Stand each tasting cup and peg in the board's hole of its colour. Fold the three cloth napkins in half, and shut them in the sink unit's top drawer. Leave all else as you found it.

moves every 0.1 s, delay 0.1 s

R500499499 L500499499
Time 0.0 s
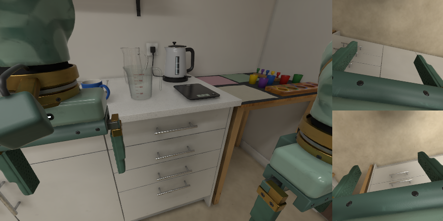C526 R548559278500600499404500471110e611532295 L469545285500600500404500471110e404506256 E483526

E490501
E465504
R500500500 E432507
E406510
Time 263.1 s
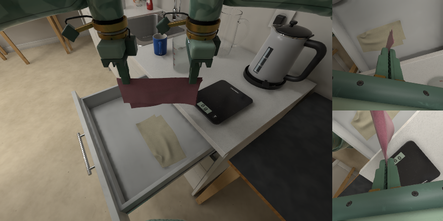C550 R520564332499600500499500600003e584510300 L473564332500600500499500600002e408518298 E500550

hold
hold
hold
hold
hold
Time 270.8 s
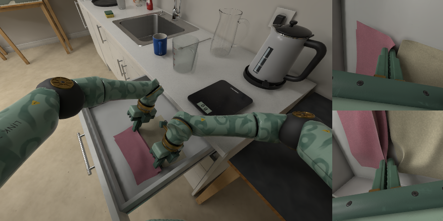C550 R492637296460588474573548548003e582572296 L466637336459587473573549548002e442554305 E500550

hold
hold
R500499499
R500498499500500500517 L500499500500500500518
R501496500 L501496500
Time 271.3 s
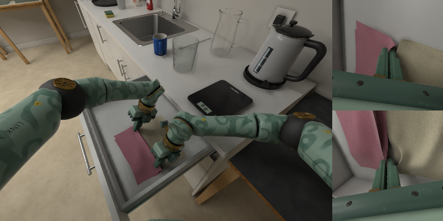C550 R492637296459587473573549548003e583572296 L466637336459587473573549548002e443554305 E500550

R501493501 L502493500
R501494500 L501494500
R501497500 L500497500
R503495502500500499500 L503495502500499499500
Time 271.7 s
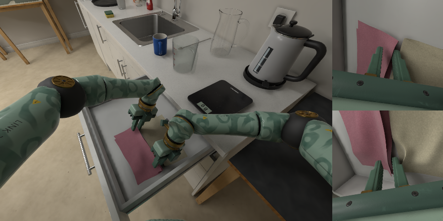C550 R493635296459587473573549548020e583571296 L467635336459587473573549548020e443553305 E500550

R506489504501499498500 L507489504501499498500
R509481505503500496500 L510481506503500496500
R510474506504501494500 L511474507504501494500
R508470505504500493500 L509470505505500493500
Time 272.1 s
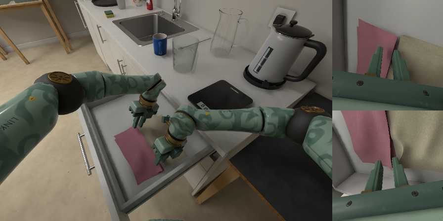C550 R495630298462589475575545549020e585567297 L469630338462589475574545549020e442550306 E500550

R506468504505500492500 L507468504505500492500
R505468503506500491500 L505468503505500491500
R505468503506499491500 L505468502506500491500
R506468504505498491500 L504468502505498491500
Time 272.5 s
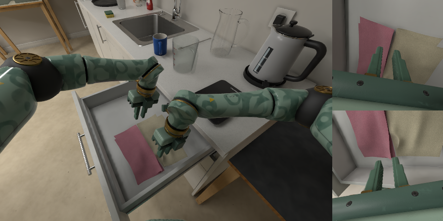C550 R499616300473595483579532552020e584555302 L473617340473595483579532552020e433541307 E500550

R508469504504497492500 L504469501504496492500
R511471506504494494500 L502471499504493495500
R514473507503490496500 L501473498503491496500
R515474508503489496500 L501474497502489496500
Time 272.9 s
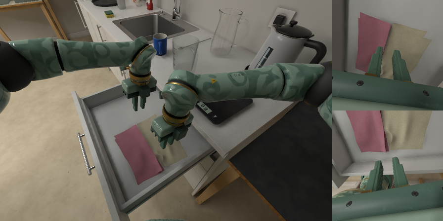C550 R502603302485598489579519558020e582542305 L474603341485598489579519559020e424534305 E500550

R515474509503489496500 L501473496502488497500
R515473509503488496500 L501474495503489497500
R515473510503488496500 L502473496503489497500
R514473510503489496500 L502473496503489497500
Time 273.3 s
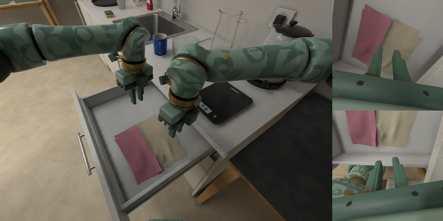C550 R509591306492599492568512572020e585530304 L475591339492599492568512572020e419529304 E500550

R514473510503489497500 L502474495503489497500
R514474510503489497500 L503474494503488497500
R514475510504489497500 L504474494504488498500
R515479510503488497500 L505479492503488498500
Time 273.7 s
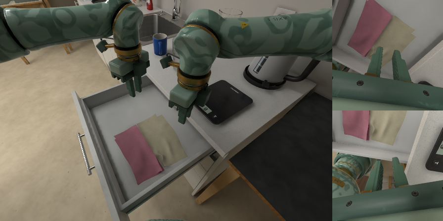C550 R515579311497600496555505584020e587520302 L476579337498600496555505584020e415524302 E500550

R515483509502488498500 L506483491502488498500
R515487509502488499500 L506488490501488500500
R515491508501487499500 L507492489500487500500
R515495508500487499500 L508495487500487500500
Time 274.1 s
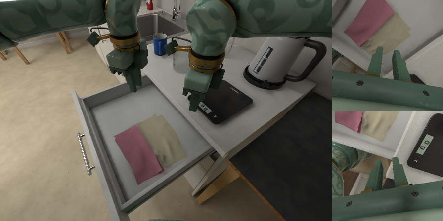C550 R522572315500600500538500592020e591513298 L478572334500600500538500592020e414521301 E500550

R514496508500487500500 L508496487500487500500
R513496506500488500500 L508497487500488500500
R512497506500489499500 L508497488500489500500
R509498505500492499500 L507497491500492500500
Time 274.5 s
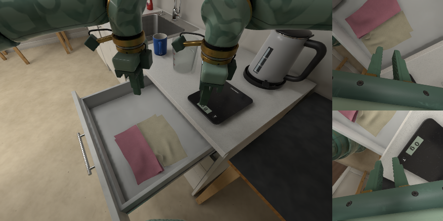C550 R528570319500600500519500598020e596512296 L482570328500600500519500598020e414521301 E500550

R506498503500495500500 L504498494499495500500
hold
L501500498
L500500499
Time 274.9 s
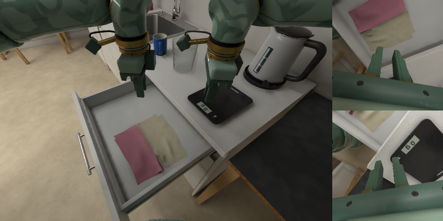C550 R531569321500600500510500599020e597511295 L484569326500600500510500600020e415521301 E500550

hold
hold
hold
B500500498
B501499493
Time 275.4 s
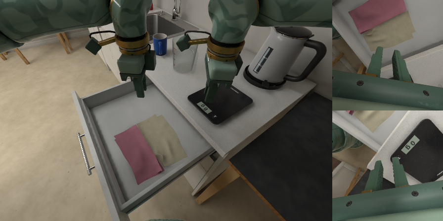C550 R531569321500600500510500599020e597511295 L484569326500600499510501599020e415521301 E500550

B503498484
B504497475
B505496467
B506495460
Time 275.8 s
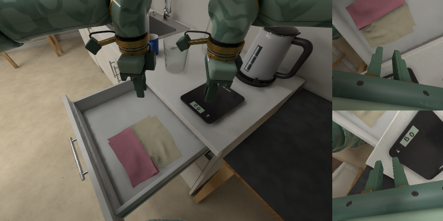C550 R531569321500600500510500599020e596511295 L484569326500600499510501599020e414521300 E500550

B507495453
B508494445
B509492439
B510492434
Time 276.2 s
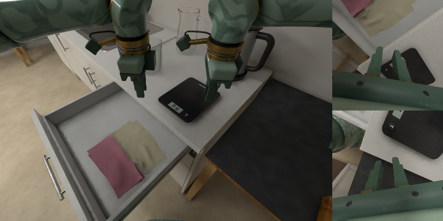C550 R531569321500600500510500599020e595511296 L484569326500600499510501599020e413521299 E500550

B510491430
B511491426
B511491423
B511490421
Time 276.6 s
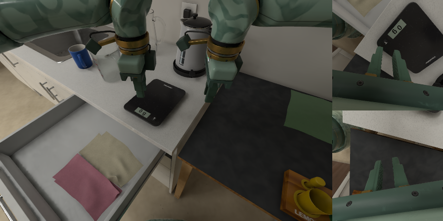C550 R531569321500600500510500599020e594511297 L484569326500600499510501599020e412521298 E500550

B512490420
B512490420
B512490421
B511490422
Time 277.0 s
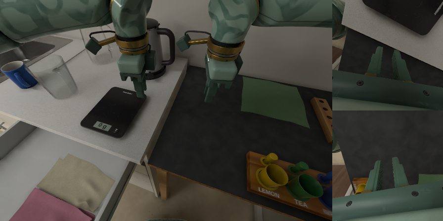C550 R531569321500600500510500599020e594511297 L484569326500600499510501599020e412521298 E500550

B511490424
B511491429
B510492433
B509493438
